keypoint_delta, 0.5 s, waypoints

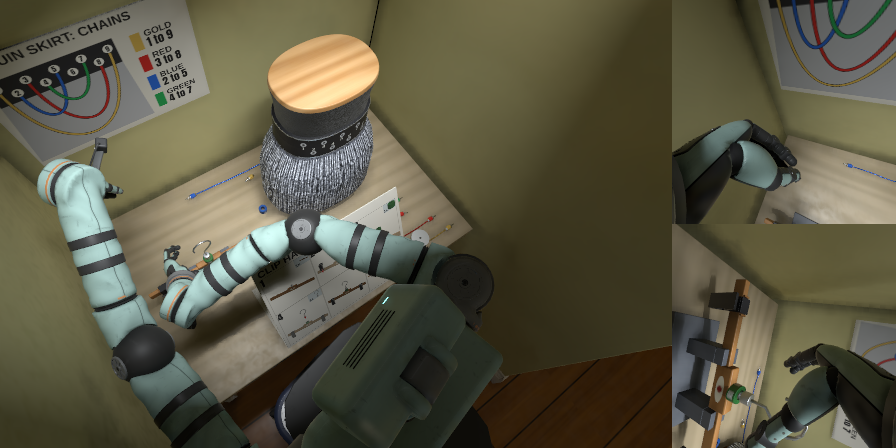R -259 998 341, 35 70 62, -90 7 43, 81, tips 13 -11 103, 18 89 104, 3 90 105. L -383 794 414, 38 85 37, 93 -36 -12, 2, tips 13 -32 105, 18 -46 105, 4 -47 105. Base. Camera 1890, 8 91 41, 100 -9 0

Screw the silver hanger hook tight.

R534483492439464589449513475t500509501i500493501m500493500 L500500502505498497497501498t500501500i499500501m500500500 B500500501
